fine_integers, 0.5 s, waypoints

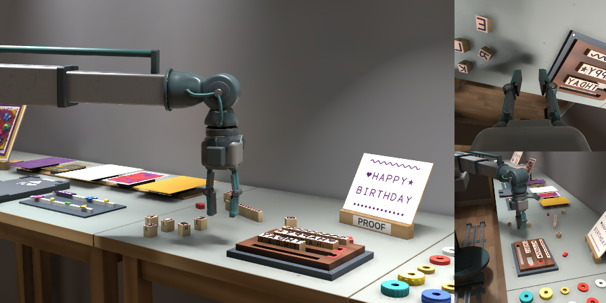R 458 -705 72, 0 -1 -100, 33 -95 1, 33. Base. Camera -551 -1499 381, 78 61 -15, 61 -79 0
45843,-70537,7153,30906,5185,-19,3284,0,0,0

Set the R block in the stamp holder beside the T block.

46011,-60707,6228,30902,-5540,-2,3287,0,0,0
